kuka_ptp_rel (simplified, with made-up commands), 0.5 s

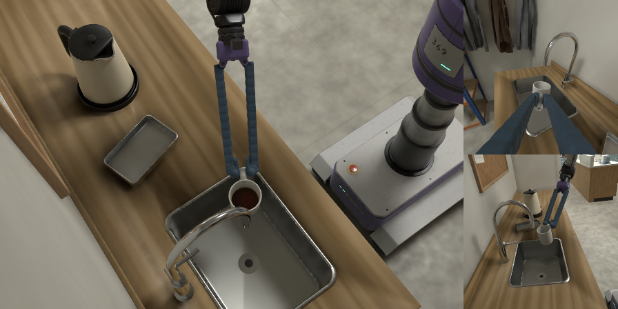R joints 29 55 107 -102 -56 -157, 786 -35 136, 40 70 -59, 87 -50 0, 13. Torso joints 362. Camera 1102 457 1383, -23 -38 -90, -82 57 -3

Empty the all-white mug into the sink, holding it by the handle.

PTP_REL {A1 0.08, A2 -0.09, A3 0.23, A4 0.03, A5 0.00, A6 -0.18}
GRIP(0.0)
